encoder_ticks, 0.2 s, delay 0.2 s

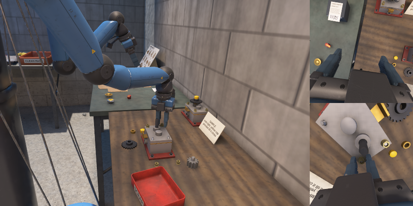R joints -33 25 61 0 -85 153, 498 56 86, 0 0 -100, -87 49 0, 24. L joints 23 -5 139 1 -107 -22, 412 350 318, 43 16 -89, 4 -99 -16, 94. Torso joints 823. Base. Camera 257 -781 517, 22 91 -36, 97 -22 4
1672,2329,2736,2046,1079,3786,24,2306,1987,3635,2060,830,1798,94,823,0,0,2048

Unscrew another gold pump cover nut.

1673,2326,2740,2047,1077,3787,0,2306,1986,3636,2060,830,1798,94,823,0,0,2048
